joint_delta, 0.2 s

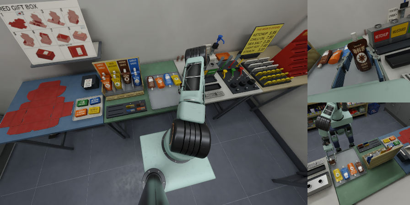R joints 24 79 -24 128 -30 -112 -172, 452 -226 87, 97 -5 -22, -5 -100 0, 55. Torso joints 439. Base. Camera -15 121 758, 49 -10 -87, -20 -98 0

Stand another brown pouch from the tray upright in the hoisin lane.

R502509503492503500498518 B500500500
